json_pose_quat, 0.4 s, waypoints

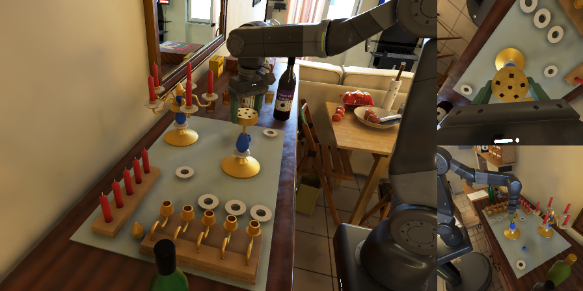R 496 -219 195, 0 -1 -100, 69 72 0, 73. Base. Camera 408 521 563, 18 -82 -54, -97 -25 4
{"arm": {"position": [0.496, -0.219, 0.195], "rotation": [0.001, 0.373, 0.928, -0.003], "gripper": 0.073}, "base": [0.000, 0.000, 0.000]}

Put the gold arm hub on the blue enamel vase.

{"arm": {"position": [0.496, -0.219, 0.153], "gripper": 0.067}}
